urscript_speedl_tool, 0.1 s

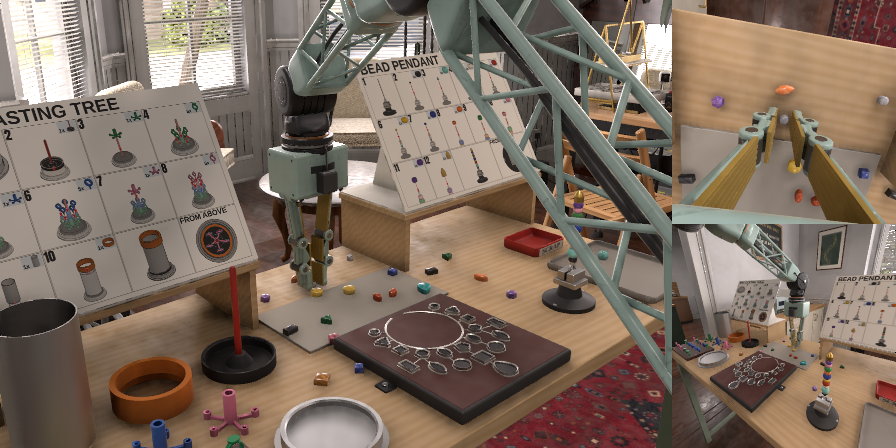R -53 532 1198, 0 100 0, 76 0 66, 21. Base. Camera 559, -1 34 94, 100 2 0

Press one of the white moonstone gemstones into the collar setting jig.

speedl(in_tool([0.000, 0.000, 0.000, 0.00, 0.00, 0.00]), a=5)
rq_move(244)
set_base([0.000, 0.000, 0.00])
